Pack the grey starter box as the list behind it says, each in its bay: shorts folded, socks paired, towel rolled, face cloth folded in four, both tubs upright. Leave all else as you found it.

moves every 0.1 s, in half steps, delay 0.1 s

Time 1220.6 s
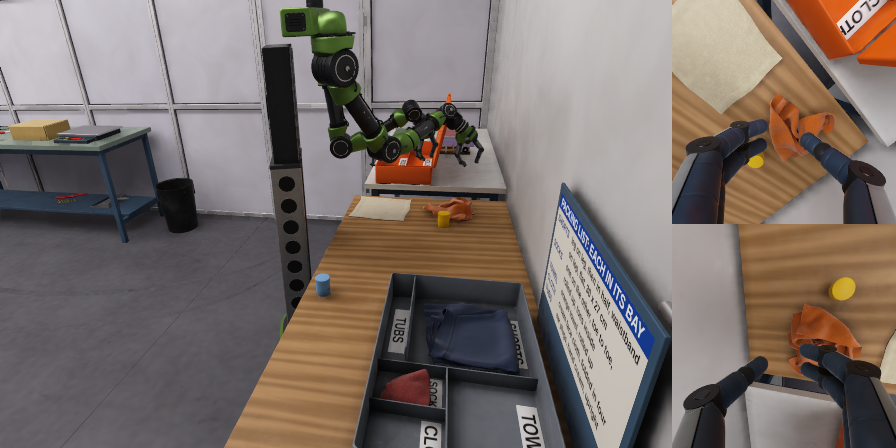C525 R640644706521598498403521511034t500474645i512525647m488525646e542613659 L600647742508600503588492547035t500527645i512474646m488474647e501629737

B505520508
B504515506
B503510504
hold
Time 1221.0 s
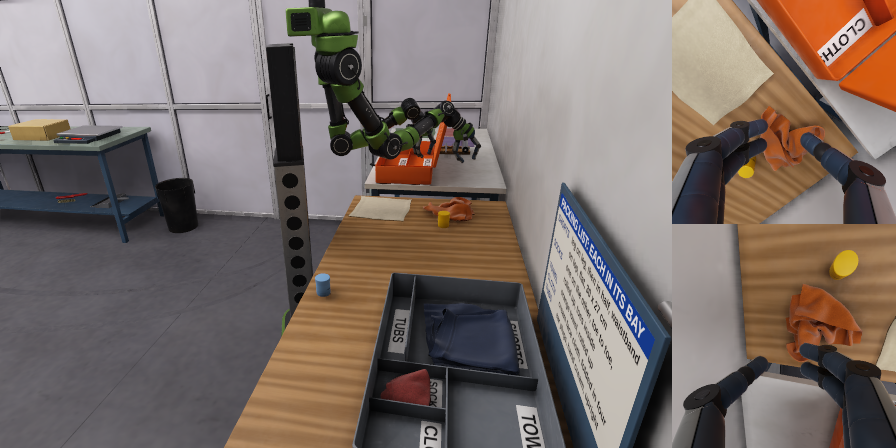C525 R641644716521598498403521509034t500474645i512525647m488525646e544613667 L600647751508600503587492548035t500527645i512474646m488474647e502629744

hold
hold
hold
hold
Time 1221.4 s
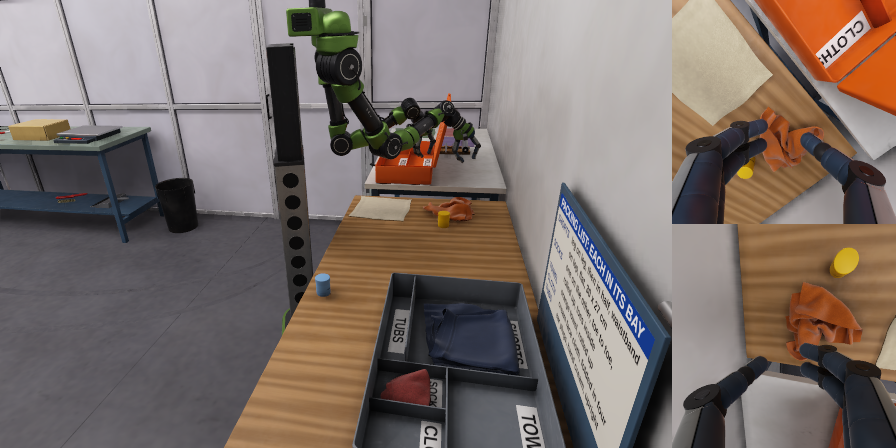C525 R641644716521598498403521509034t500474645i512525647m488525646e544613668 L600647751508600504587491548035t500527645i512474646m488474647e502629745

hold
R498500500 L498500500
R498508498e502508500 L498508498e502508500
R497522496e502522500 L497520496e502522500
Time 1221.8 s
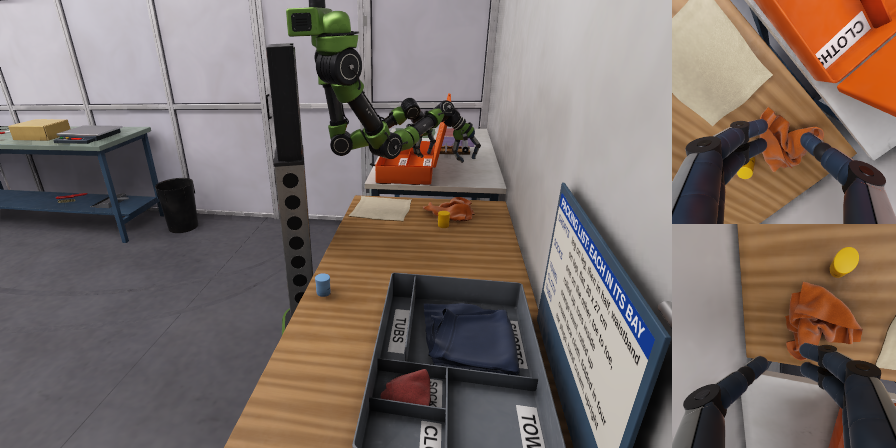C525 R641645716521598498403521509034t500474645i512525647m488525646e544613668 L600647751508600503587492548035t500527645i512474646m488474647e502629745

R497538496e502538500 L497536496e502538500
R498550498e502546500 L498550498e502548500
R498558498e500550500 L500560498e498552500
R498556498e502550500 L500558500e500550500
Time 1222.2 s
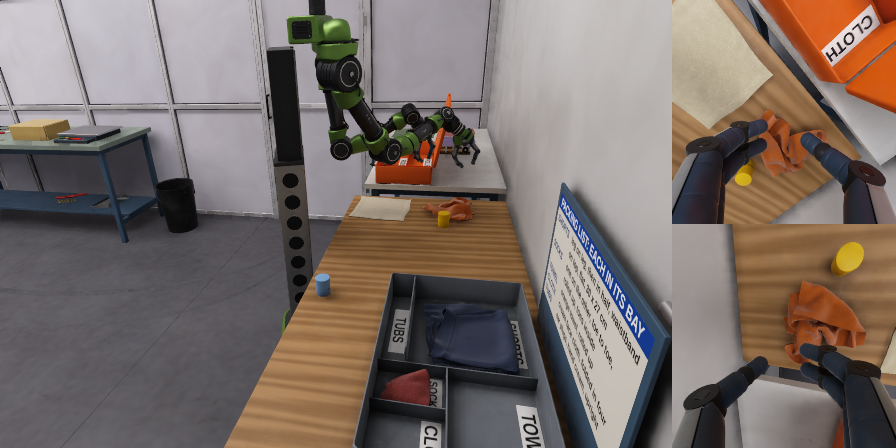C525 R641653716521598498403521509034t500474645i512525647m488525646e544621668 L600656751508600504587492548035t500527645i512474646m488474647e501637745

R498550498e502548500 L498550498e502550500
R498546498e502548502 L498546498e502550500
R498550498e502548502 L498550498e502550500
R498550498e502548502 L498550498e502550500
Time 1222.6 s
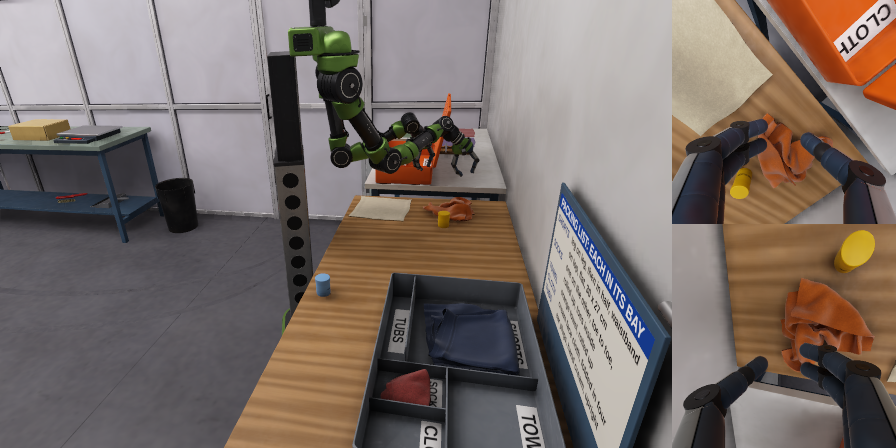C525 R640663716521598498403521509034t500474645i512525647m488525646e544630667 L600665751508600504587492548035t500527645i512474646m488474647e501646745

R500548498e502548502 L498548498e502550500
R500544498e502548502 L498546498e504550499
R498546498e502548502 L498548498e504550499
R498546498e502548502 L498546498e504550499
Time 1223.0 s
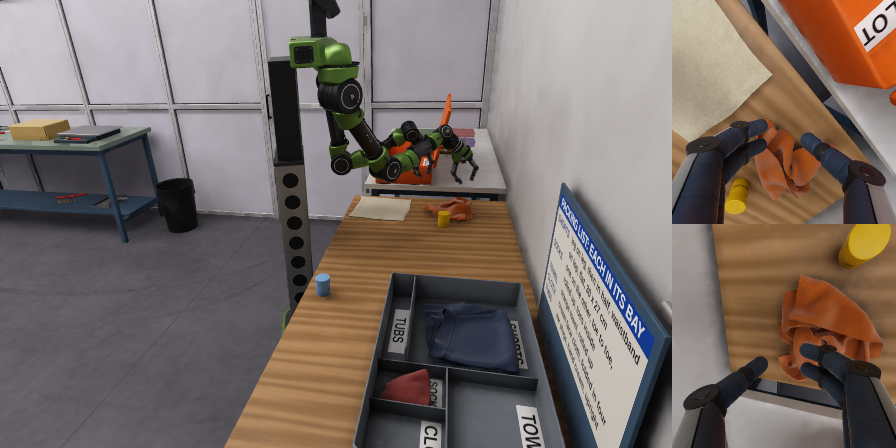C525 R641672716521598498403521509034t500474645i512525647m488525646e544638667 L600674751508600504587492548035t500527645i512474646m488474647e501655745

R498542498e502548502 L498542498e506550499
R498530498e504542501 L498530498e508544499
R498516498
hold
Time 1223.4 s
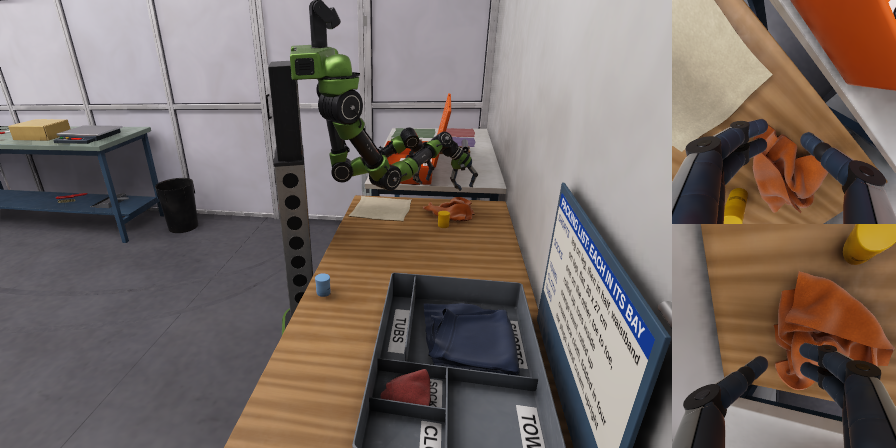C525 R641678716521598498403521509034t500474645i512525647m488525646e544646668 L600681751508600504587492548035t500527645i512474646m488474647e502662745

hold
hold
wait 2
R497504496500496502500t500497500i500503500m500503500 L501506494500502500500t500499500i500501500m500501500
R497510492501492504500 L502514488500506502500t500494499i500505499m500505499
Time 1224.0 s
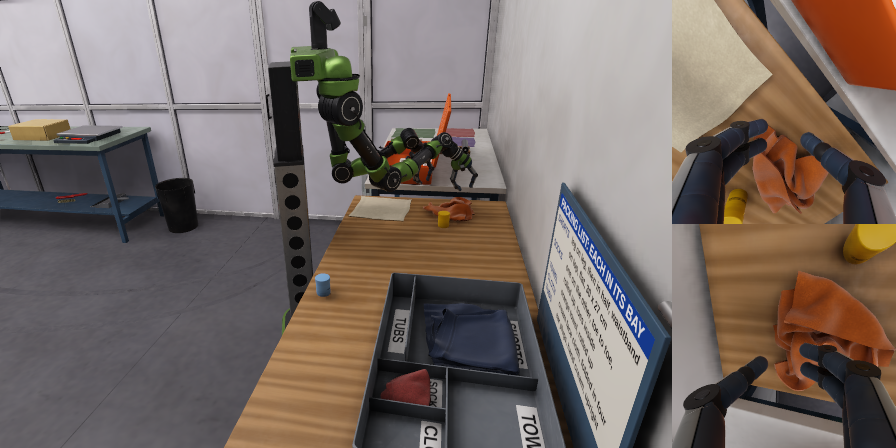C525 R641678716521598498403521509034t500474645i512525647m488525646e544646667 L600681751508600504587492548035t500527645i512474646m488474647e502662745

R494516489499484508500 L505526481498510502500t500499500i500502500m500502500
R492522485498480510500 L508534474499512504500t500493499i500506499m500506499
R491526483498474512500 L509540468499516504500t500501501i500500501m500499501
R491530481498472514500 L511544464499518504500
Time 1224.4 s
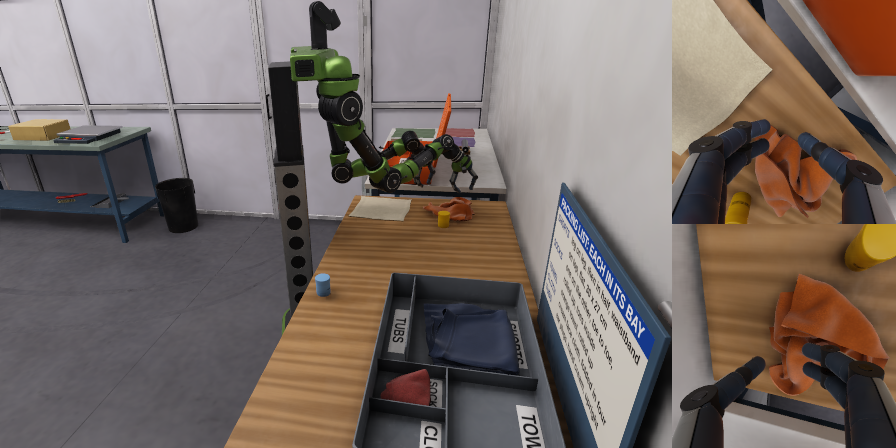C525 R640681714516599499401516499040t500471645i512528647m488528646e544647665 L601686748506600503590494543027t500522645i512478646m488478646e502662744

R489532481500470514500 L511546464499518504500
R489532481500470514500 L511548464497518507500i500499500m500499500
R489532481498472514500 L511544466497518507500
R491528483498476514500 L509540468497516505500
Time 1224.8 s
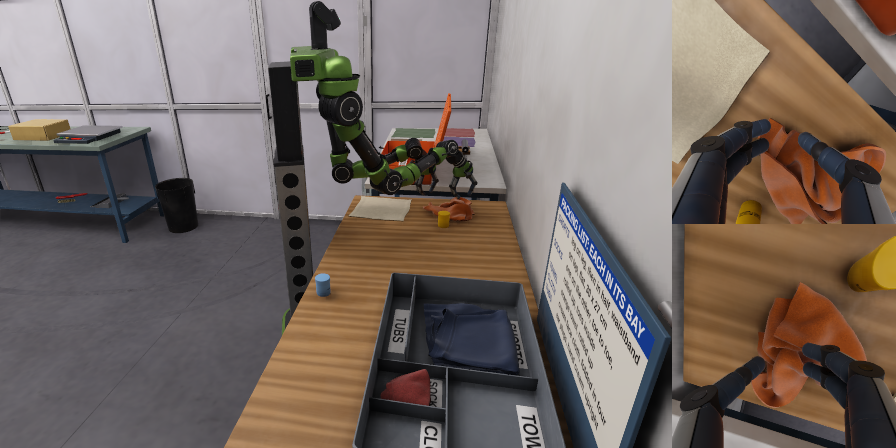C525 R638687711507600500402507481040t500471645i512528647m488528646e545648662 L603694741502600501594498533030t500524646i512477647m488477647e503662744

R492522487500480510500 L506532475498512502500
R495514491499486508500 L505524481498508502500
R495508493501492504500 L502512488
R497502496500496502500 L499504494500502500500
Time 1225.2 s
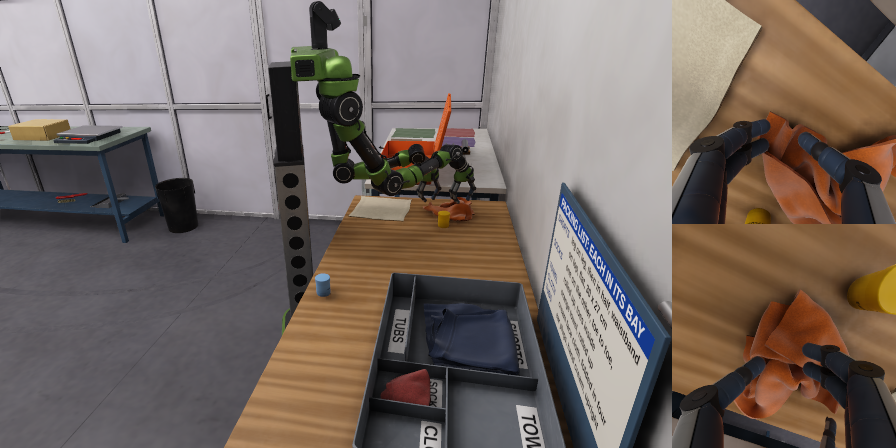C525 R637691709500600500405500469040t500471645i512528647m488528646e545648661 L605700737500600500597500526030t500524646i512477647m488477647e504662744

L498500498
hold
hold
hold
R498510500 L497520496
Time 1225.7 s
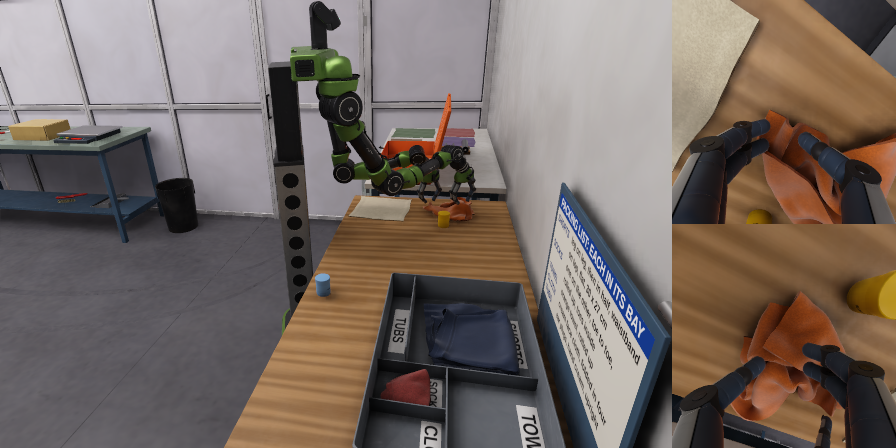C525 R637692709500600500405500468040t500471645i512528647m488528646e545648661 L605700737500600500597500525030t500524646i512477647m488477647e504662744

R498522498 L495540495
R498532498 L495544495
R498530498 L495532497
R498520500 L498516498
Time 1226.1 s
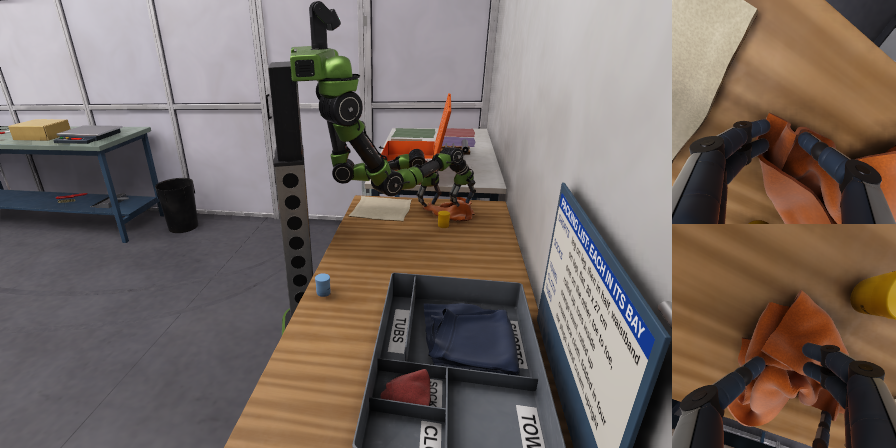C525 R637696709500600500405500468040t500471645i512528647m488528646e545648660 L605706736500600500597500525030t500524646i512477647m488477647e503662744

hold
hold
hold
hold
Lt500501500
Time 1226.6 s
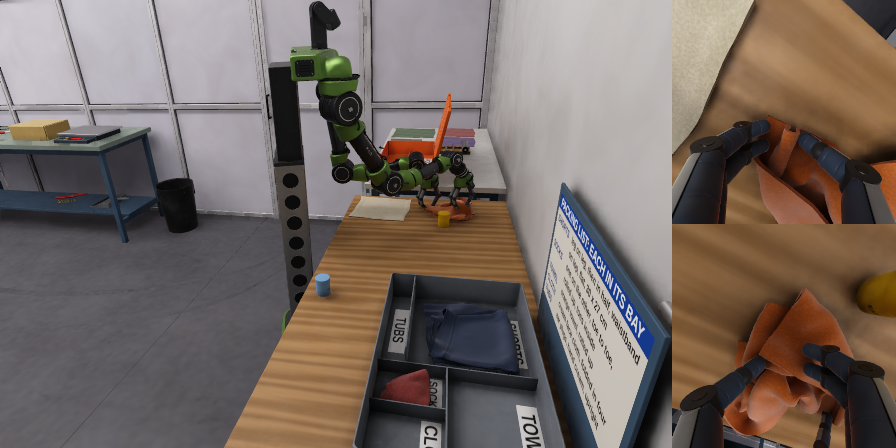C525 R637698709500600500405500468040t500471645i512528647m488528646e545648660 L604708736500600500597500525031t500525646i512476647m488477647e502662744

Li500499500
R500498500
hold
Lm500499500
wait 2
R495500497t500505500i500495500m500495500 Lt500495500i500505500m500505500
hold
R495502493i500495500 Lt500495500
R495502493t500505500i500495500m500495500 Lt500495500i500505500m500505500
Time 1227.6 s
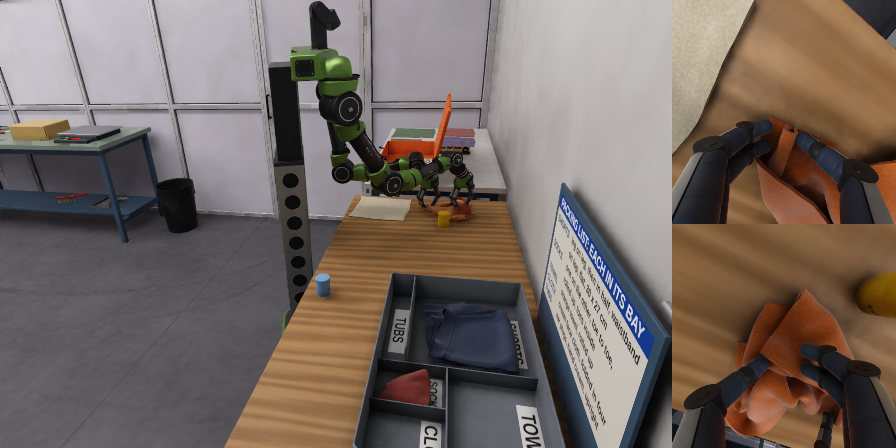C525 R636698709500600500405500468031t500475645i512524647m488524646e545649660 L604708736500600500597500525023t500520646i512481647m488481647e502662744

R495502493t500505500i500495500m500495500 Lt500495500i500505500m500505500
R495502495t500505500i500495500m500495500 Lt500495500i500505500m500505500
R495502493t500505500i500495500m500495500 Lt500495500i500505500m500505500
R495502493t500505500i500495500m500495500 Lt500495500i500505500m500505500
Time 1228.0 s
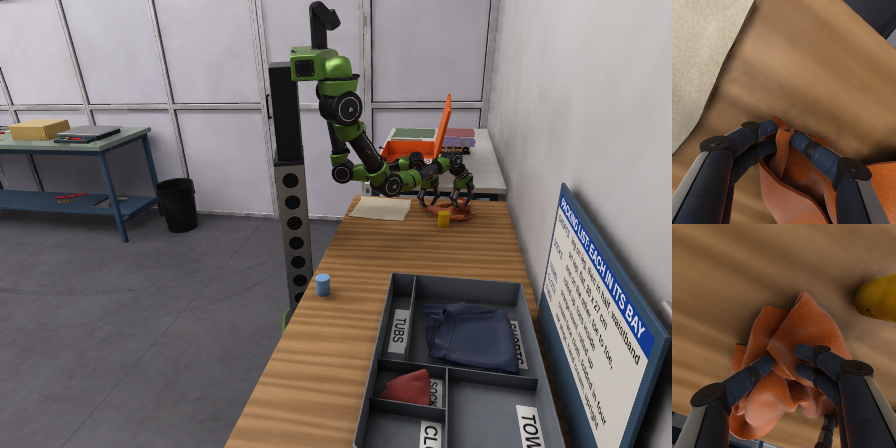C525 R636699708500600500405500468020t500481645i512518647m488518647e544649659 L604708736500600500597500525013t500515646i512485647m488485647e502662744

R495500493t500505500i500495500m500495500 Lt500495500i500505500m500505500
R493500493t500505500i500495500m500495500 Lt500494500i500506500m500505500
R493502493t500505500i500495500m500495500 Lt500494500i500506500m500506500
Rt500505500i500495500m500495500 Lt500493499i500507499m500506499
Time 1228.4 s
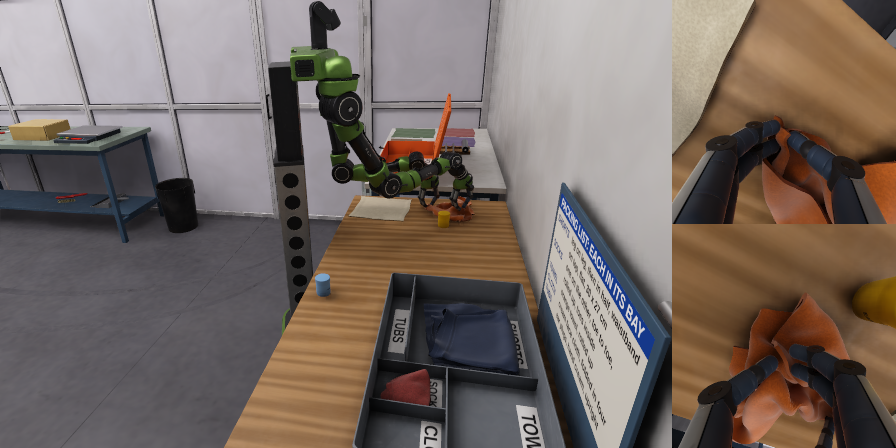C525 R635699707500600500405500468009t500486645i512513647m488513647e543650659 L604707736500600500597500525006t500511646i512488648m488489648e502662744

R497500496t500505500i500495500m500495500 Lt500499499i500509498m500507499
Rt500505500i500495500m500495500 Li500509498m500508499
Rt500505500i500495500m500495500 Li500509498
Rt500506500i500494500m500494500 Li500509498m500508499
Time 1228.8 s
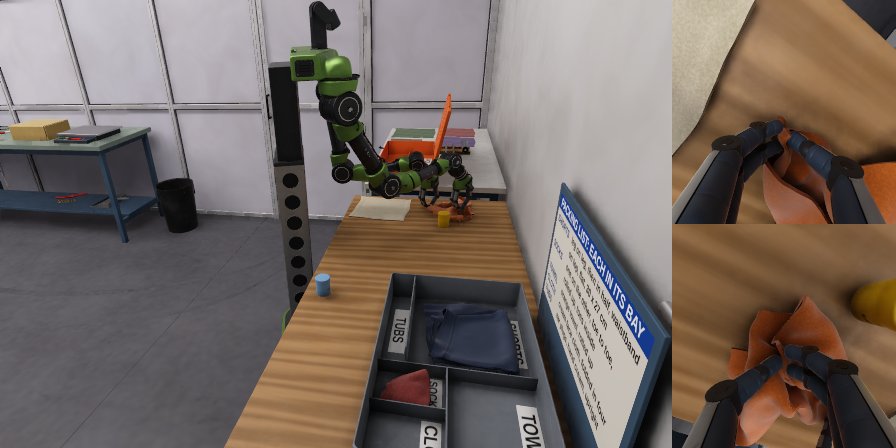C525 R635699706500600500405500468001t500490646i512508647m488509647e543650658 L604707736500600500597500525003t500513646i512492648m488493648e502662744

Rt500507499i500494499m500493499 Lt500493497i500507497m500506497
Rt500502499i500492499m500492499 Lt500483492i500514493m500513493
Rt500509496i500493497m500492497 Lt500474487i500520489m500519489
Rt500519491i500485493m500485493 Lt500473485i500522488m500521488
Rt500528484i500480488m500479488
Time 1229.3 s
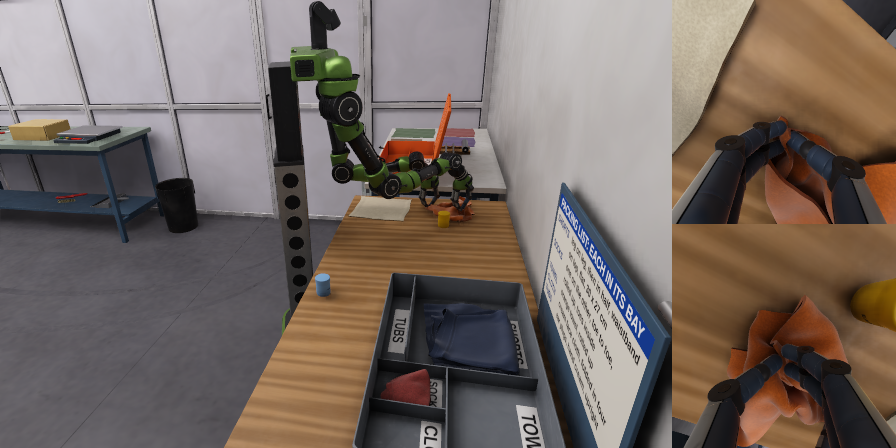C525 R635699706500600500405500468000t500490647i512506648m488507648e543650658 L604708736500600500597500525000t500511645i512494647m488495647e502662744

Rt500530482i500478487m500477487 Lm500521489
Rt500526484i500478488m500483490
R498500498
hold
R498494498 L500496500
R500484500502504498500 L501484504502498498500
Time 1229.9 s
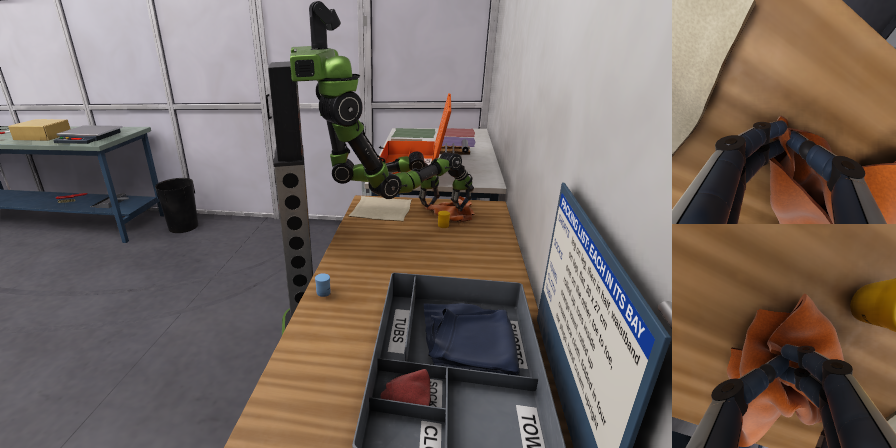C525 R635699706500600500405500468000t500497644i512506647m488500645e543650658 L604708736500600500597500525000t500511645i512495647m488495647e502662744

R504474499501508496500 L501468508501496496500
R506464499501510494500 L502454510503494491500
R506456501501510492500 L502446512503492491500
R506452501503512491500 L502442514503490491500
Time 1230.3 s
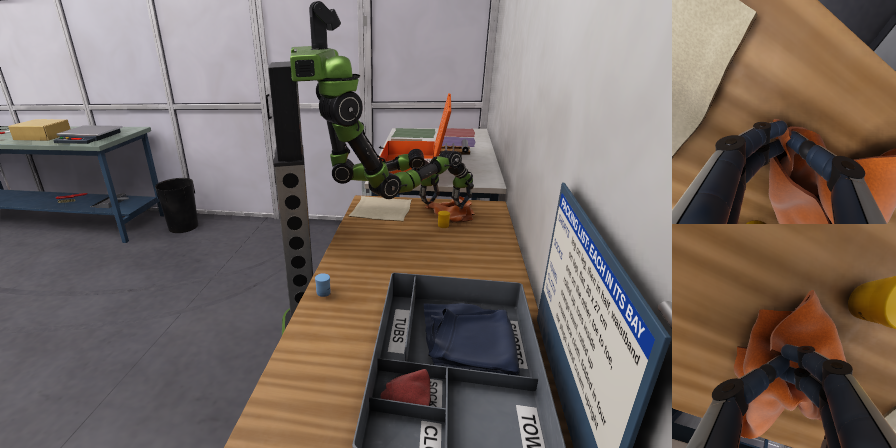C525 R636695706502600501404503473000t500498644i512505647m488500645e542650659 L605702738503600501596497528000t500511645i512495647m488495647e502662744

R506454501503512491500t500519488m500485492 L502444514503492491500i500520489
R506462499501510492500 L502450512503492493500
R504472499501506494500 L501464508
Rt500504499i500496498m500497499
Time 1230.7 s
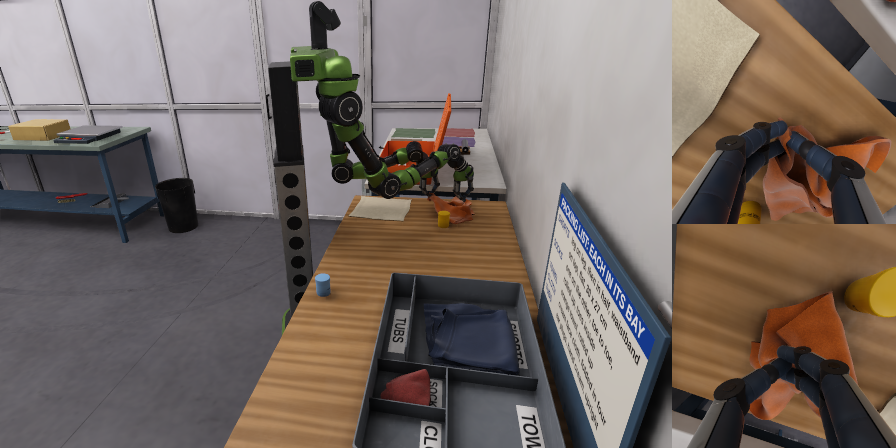C525 R637687706508600501403508479000t500500643i512501646m488500645e542650659 L606693740507600503594492533000t500511645i512495647m488495647e503662744

L500492500
Rt500502499i500497498m500499499 L498496498500500498500
R498498498t500499500i500499499m500501500
Rt500498500i500500499m500502500 L498498498
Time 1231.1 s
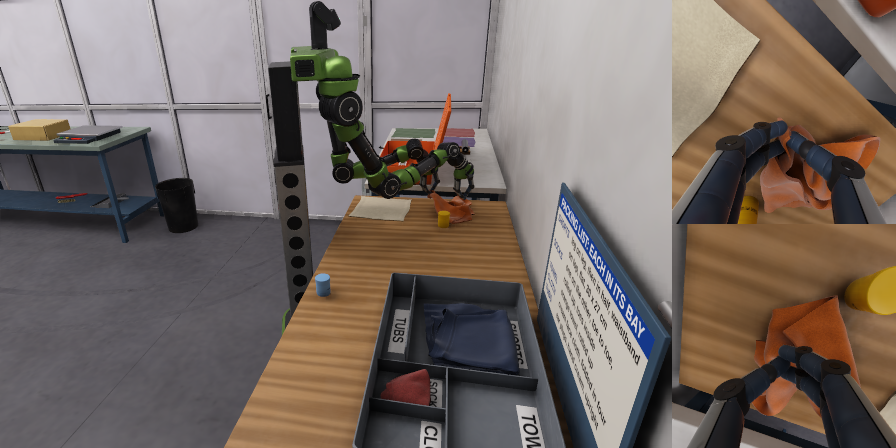C525 R638686706509600502402509480000t500498644i512503647m488502646e542650659 L606691740508600503594491533000t500511645i512495647m488495647e503662744

Rt500501499i500498499m500499500
Rt500499499i500499499m500501500
Rt500499500
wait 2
R498500498501506504500t500497500i500501500m500504501
R497500496501512508500t500487502i500511501m500514502
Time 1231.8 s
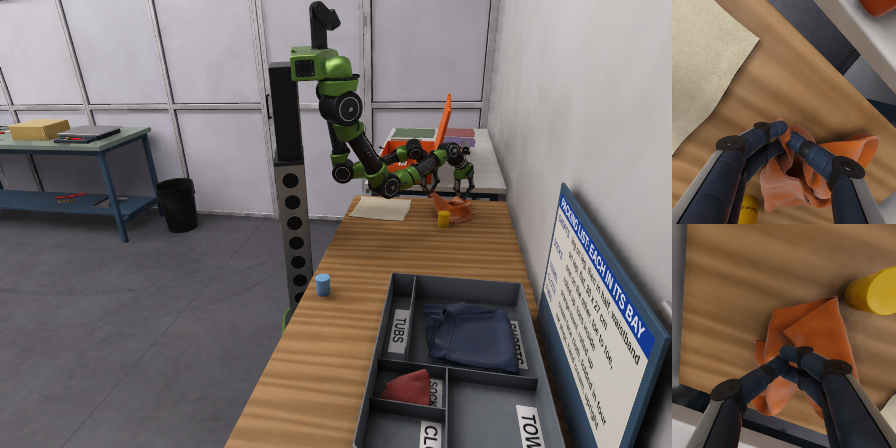C525 R637686706509600502402509480000t500497644i512504646m488502645e542650659 L606691740508600503594491533000t500511645i512495647m488495647e503662744

R495502495502520512500t500476502i500515500m500524502
R495506495502524516500t500475501i500521500m500523501
R493508493501530520500i500518500m500517500
R493508493501532522500t500493500
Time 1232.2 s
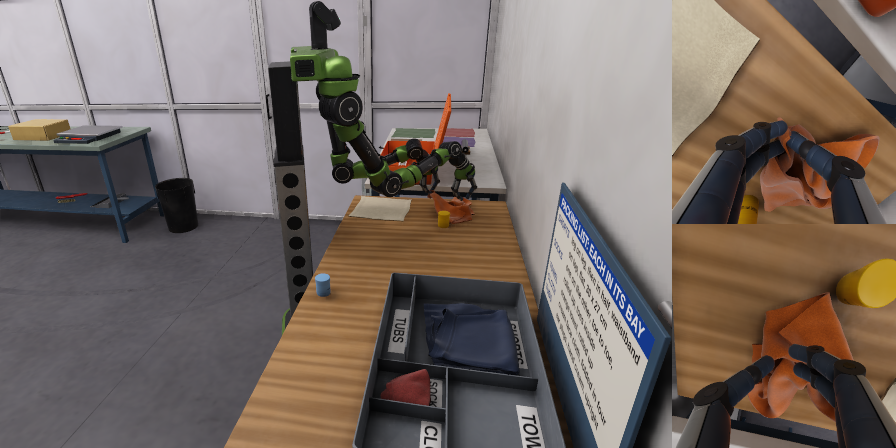C525 R637687706501600502400501492031t500474645i512520646m488524647e546648661 L606691740508600503594491533000t500511645i512495647m488495647e503662744

R493508491502534524500m500504500
R493508491502536524500i500502500m500501500
R493508491502536524500
R493508491502536524500m500499500
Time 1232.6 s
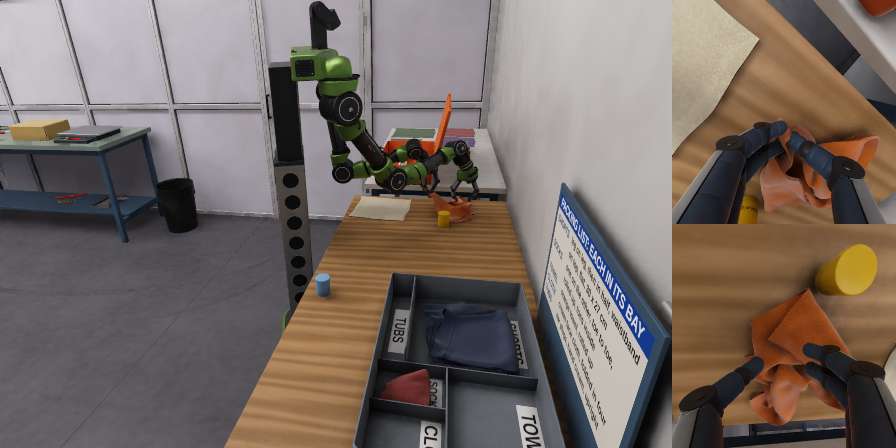C525 R635689704487599505402486514042t500470646i512528647m488529647e551644663 L606691740508600503594491533000t500511645i512495647m488495647e503662744

R495508491503534522500t500501500
R495508491503530520500
R495506493502524516500
R493504495500518512500
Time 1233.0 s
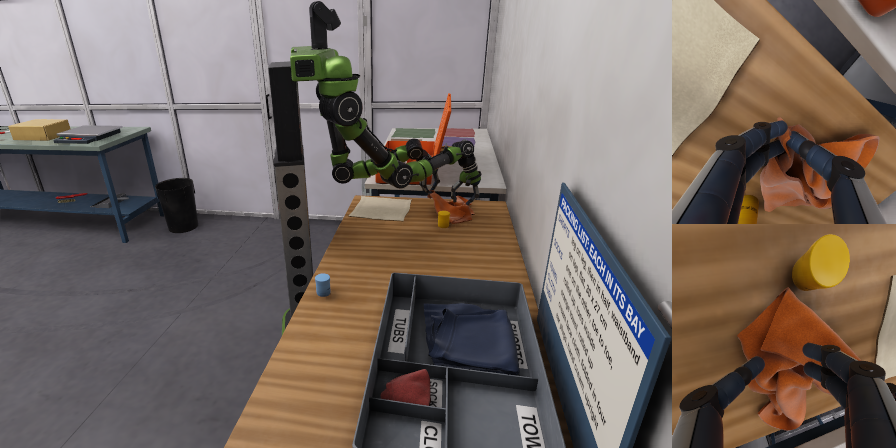C525 R634691703475596510409473532041t500470646i512528647m488528647e556640663 L606691740508600503594491533000t500511645i512495647m488495647e503662744

hold
hold
hold
R495510497496506490500 L498498500494500499500
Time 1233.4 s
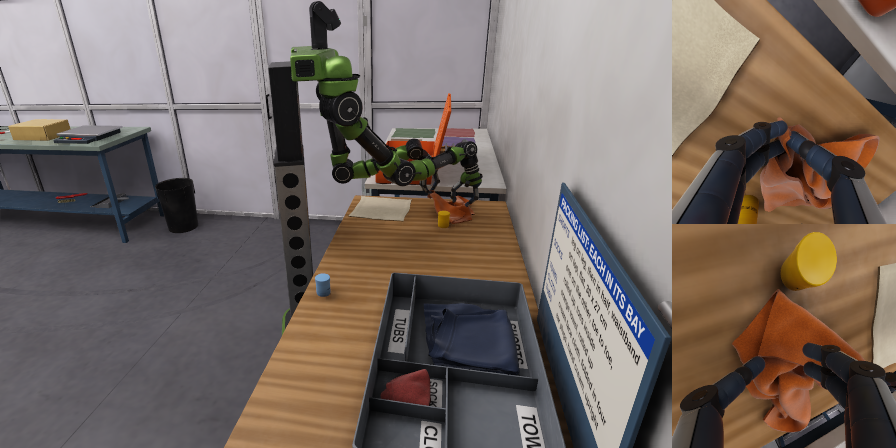C525 R634691703472595512413469538040t500471646i512528647m488528647e557639664 L606691740508600503594491533000t500511645i512495647m488495647e503662744

R493520497491510481500 L498498502487500496500
R491530497488514476500 L499500504485502494500
R490530500486514474500 L497498505483502493500
R492532499486514474500 L496498503483502493500
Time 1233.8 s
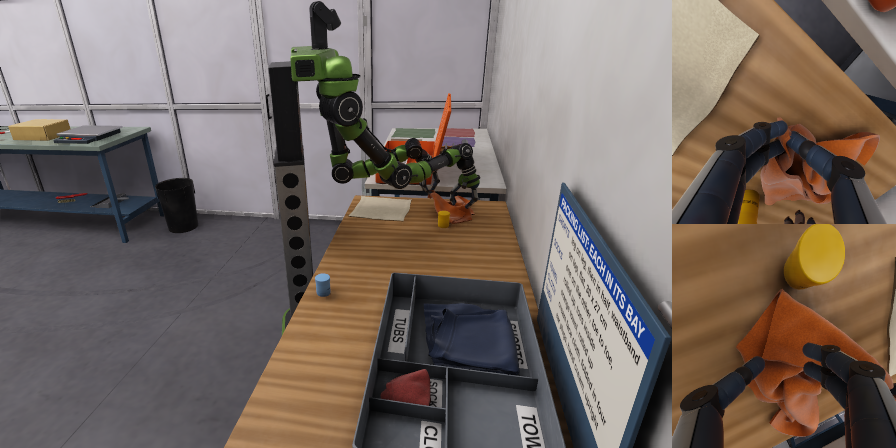C525 R633695702483598508413481545040t500471646i512528647m488528647e551644664 L606691741510599496594492533000t500511645i512495647m488495647e501663744

R490532500486514474500 L498498502483500493500
R492538499488514476500
R494542499489512479500
R495540497492508487500
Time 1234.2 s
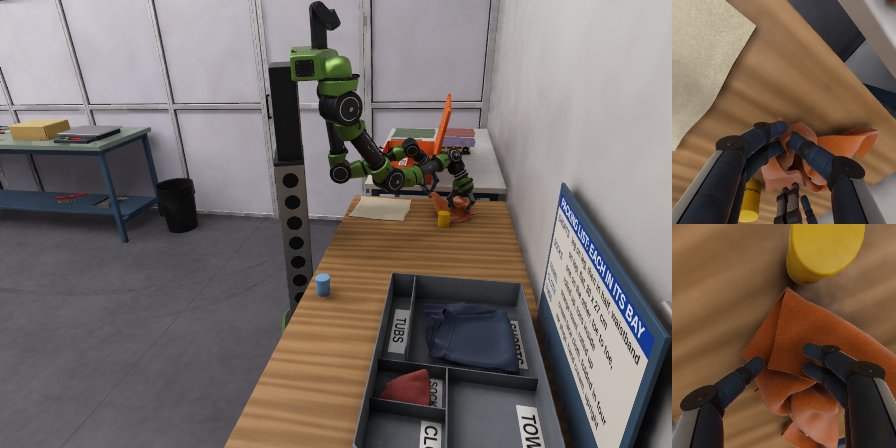C525 R633701702499600501415498553040t500471646i512528647m488528647e545647664 L606691741514598487594491534000t500511645i512495647m488495647e499663745

R496530499
R498518498
hold
hold
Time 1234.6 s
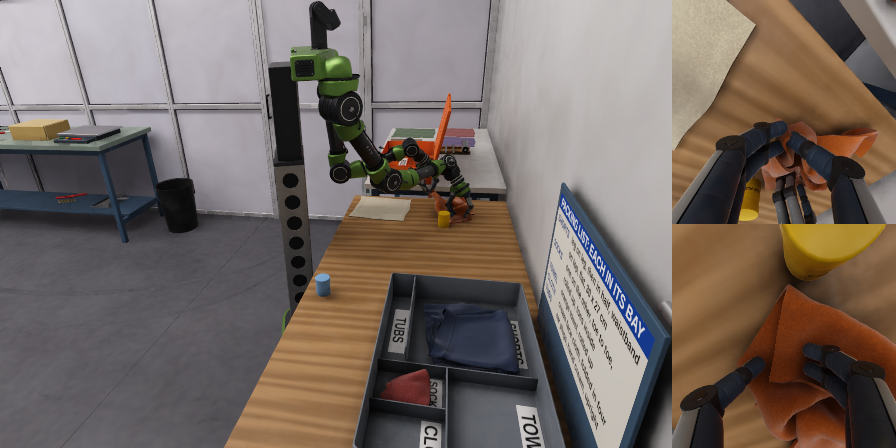C525 R632707702503600498417503555040t500471646i512528647m488528647e545647664 L606691741514598487594491534000t500511645i512495647m488495647e499663745

hold
R500502498i500499500
R500504498502500502500
hold
Rm500499500
